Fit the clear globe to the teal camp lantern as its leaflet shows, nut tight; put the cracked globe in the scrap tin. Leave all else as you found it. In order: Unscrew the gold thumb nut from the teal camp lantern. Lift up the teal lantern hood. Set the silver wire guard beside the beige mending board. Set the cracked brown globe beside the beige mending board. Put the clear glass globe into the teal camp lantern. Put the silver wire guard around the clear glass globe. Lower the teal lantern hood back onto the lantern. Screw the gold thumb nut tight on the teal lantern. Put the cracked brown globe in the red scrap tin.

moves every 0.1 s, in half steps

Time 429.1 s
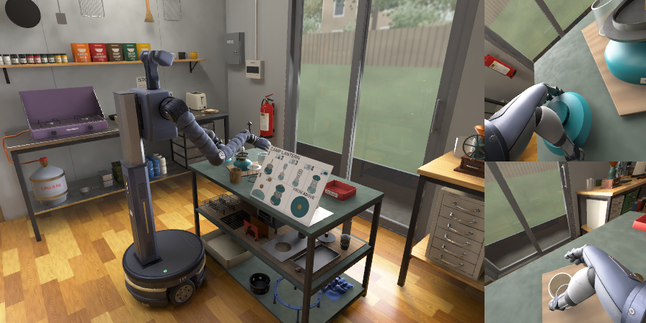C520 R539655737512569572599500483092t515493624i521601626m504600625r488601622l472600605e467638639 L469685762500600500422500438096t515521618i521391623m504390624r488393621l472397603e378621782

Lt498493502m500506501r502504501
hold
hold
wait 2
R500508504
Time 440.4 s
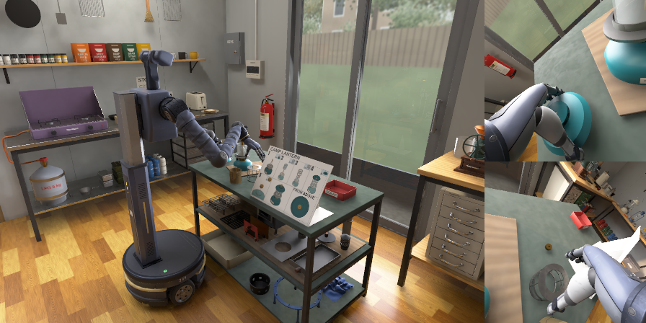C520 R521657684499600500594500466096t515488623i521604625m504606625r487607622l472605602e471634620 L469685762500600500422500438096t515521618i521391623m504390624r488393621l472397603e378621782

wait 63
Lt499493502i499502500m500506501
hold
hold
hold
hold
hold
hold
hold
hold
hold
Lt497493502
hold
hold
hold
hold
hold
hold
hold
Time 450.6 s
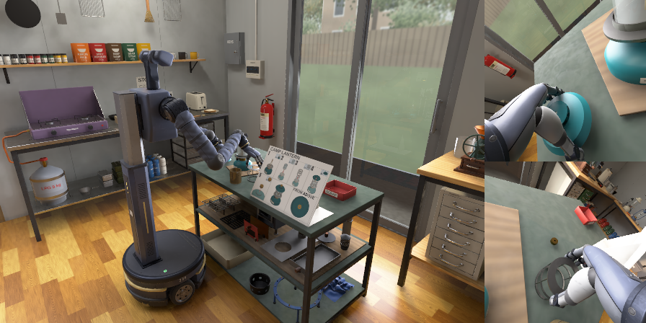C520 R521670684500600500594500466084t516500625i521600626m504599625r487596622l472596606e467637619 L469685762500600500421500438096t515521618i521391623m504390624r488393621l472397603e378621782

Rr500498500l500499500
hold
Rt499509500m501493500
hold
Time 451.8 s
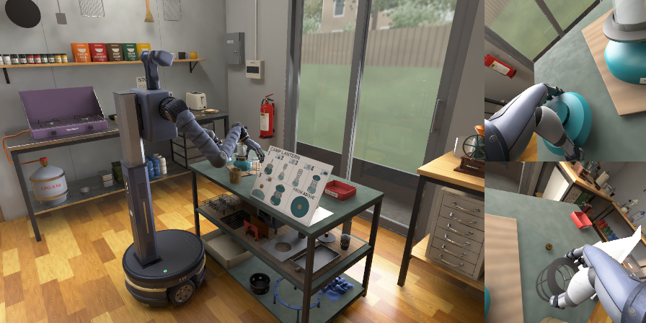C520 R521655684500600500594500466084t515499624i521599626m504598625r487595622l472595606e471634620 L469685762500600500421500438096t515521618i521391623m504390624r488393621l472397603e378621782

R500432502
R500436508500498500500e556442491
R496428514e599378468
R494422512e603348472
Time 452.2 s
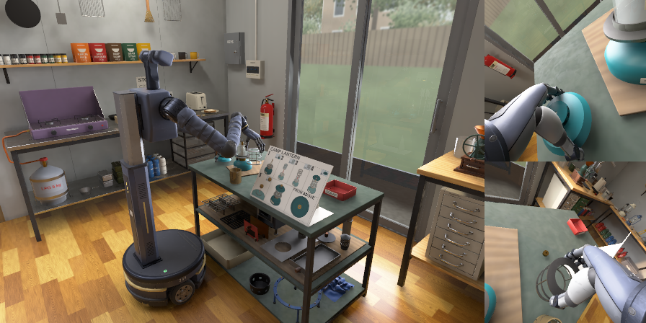C520 R521640686501600500594499467084t515499624i521599626m504598625r487595622l472595606e484620618 L469685762500600500422500438096t515521618i521391623m504390624r488393621l472397603e378621782

R490420518500500502500e578358493
R483416534500494502500e558374519
R477418552500486502500e541398537
R473426565500480502500e529418549
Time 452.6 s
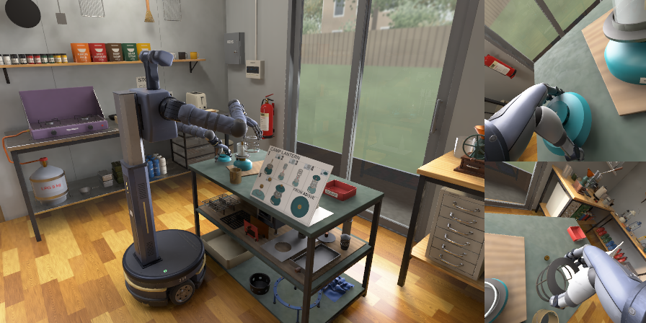C520 R517623695500600500597500474084t515499624i521599626m504597625r487595622l472595606e497593621 L469685762500600500422500438096t515521618i521391623m504390624r488393621l472397603e378622782

R471436575500478502500e521426560
R468448581500476500500e515428566
R464456585500476500500e509426568
R462458587500478500500e503422568 Le500498502
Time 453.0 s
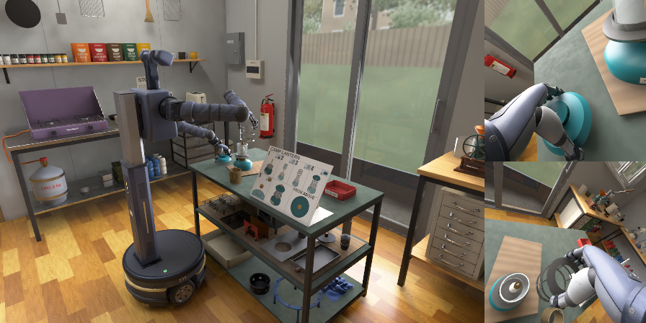C520 R509612713500600499600500491084t515499624i521599626m504597625r487595622l472595606e501576635 L469685762500600500421500438096t515521618i521391623m504390624r488393621l472397603e378621782

R464462587502478500500e495420568
R466476581502478502500e491440560
R473490563500482500500e491470548
R485510536e493494532
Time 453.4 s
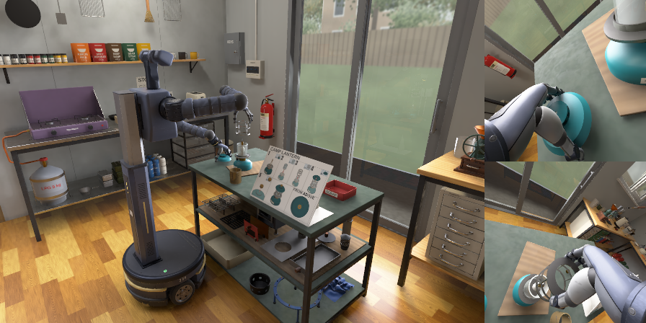C520 R503608729500600499600500506084t515499624i521599626m504597625r487595622l472595606e499564649 L469685762500600500422500438096t515521618i521391623m504390624r488393621l472397603e378621782

R496522512
R500514500
Lt499492503m500506501
hold
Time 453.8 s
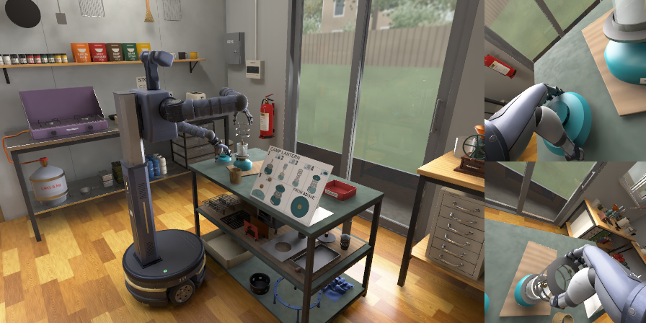C520 R503611729500600499600500505084t515499624i521599626m504597625r487595622l472595606e499565650 L469685762500600500422500438096t515521618i521391623m504390624r488393621l472397603e378622782

hold
R498510500504500500500
R498526498506500500500
R500550496508500500500 Lt497493502i499503501m501506501
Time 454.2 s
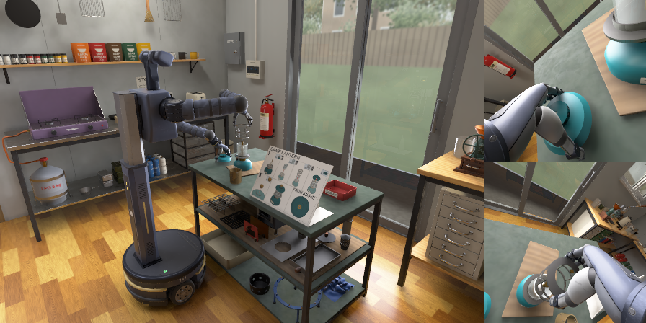C520 R502613729500600502600500505084t515499624i521599626m504597625r487595622l472595606e499567649 L469685762500600500422500438096t516521619i521391623m504390624r488393621l472397603e378622782

R498572496510500500500
R498586498e502540490
R500588498
R500580500t500510502m499493501
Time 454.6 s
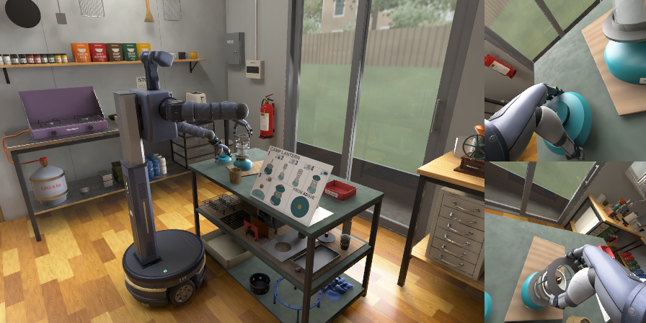C520 R502633729500600506600500505084t515499624i521599626m504597625r487595622l472595606e500576647 L469685762500600500421500438096t516521619i521391623m504390624r488393621l472397603e378622782

R498568500
R498546500
R498528498
R500518500 Lt496493502m502506501
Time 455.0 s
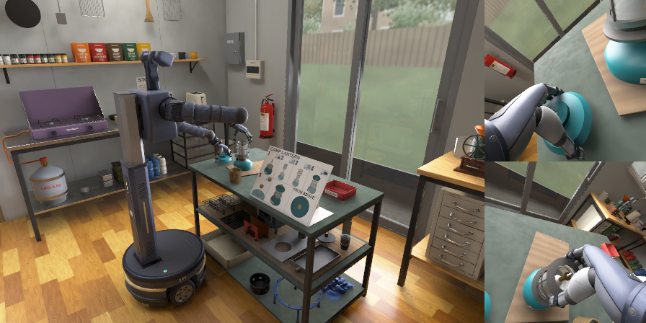C520 R502642729500600506600500505084t516499625i521599626m503597626r487595622l472595606e499582648 L469685762500600500422500438096t516521619i521391623m504390624r488393621l472397603e378622782

R500516500
hold
hold
hold
R500500500t500507501i500498501m501495500l500499501
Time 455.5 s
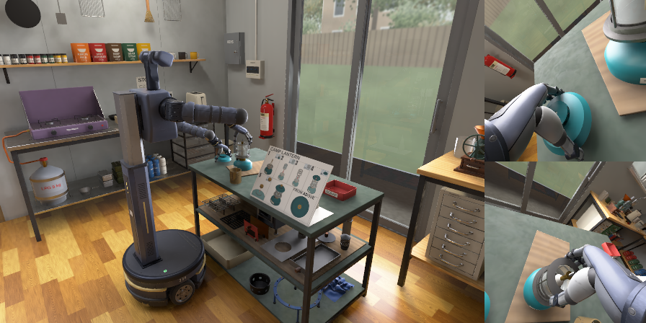C520 R502644729500600506600500505084t516499625i521599626m503597626r487595622l472595606e499583648 L469685762500600500422500438096t514521619i521391623m504390624r488393621l472397603e378622782

Rt500502500i500499500m500498500l500500501
Rt500499500i500501500m500501500r500501500l500501500
Rt500498500i500502499m500502500r500503500l500502499 Lt498493502m501506501
Rt500497500i500503499m500504500r500504500l500504498
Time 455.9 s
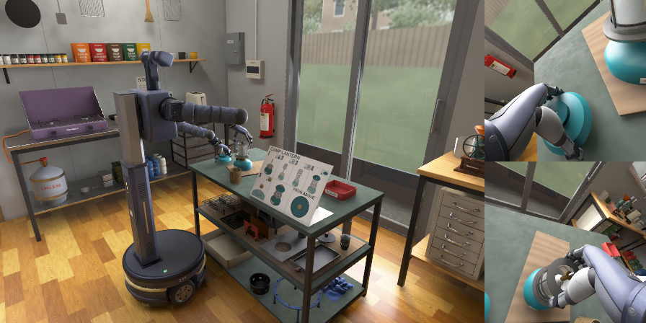C520 R502644729500600506600500505088t515496625i521600626m503599626r487597622l472596607e499583648 L469685762500600500422500438096t515521619i521391623m504390624r488393621l472397603e378622782

Rt500496500i500502499m500504500r500505500l500505498
Rt500493498i500506498m500506500r500508500l500508496
Ri500507498m500505500r500508500l499510495
Rt500496499i500508498l500506497
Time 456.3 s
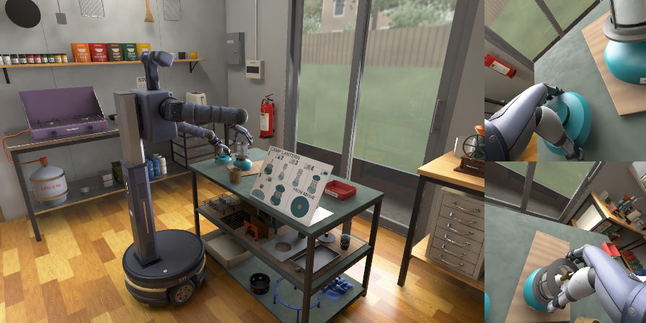C520 R502644729500600506600500505096t516489623i521604625m503605626r487606622l472604602e499583648 L469685762500600500422500438096t515521619i521391623m504390624r488393621l472397603e378622782

Ri500504499m501502500l500502499 Lt499494502
hold
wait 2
Rm500500499
L500496500
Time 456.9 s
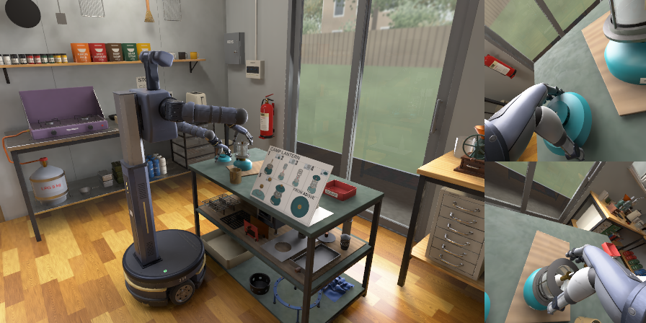C520 R502644729500600506600500505096t515488623i521606624m504606625r487607622l472605602e499583648 L469685762500600500421500438096t515521619i521391623m504390624r488393621l472397603e378622782

L500486500
R500498500 L500468500
R500486500e502484498 L500442500
R500466500t500503501i500492501m500495500r500496500l500497502 L500418500
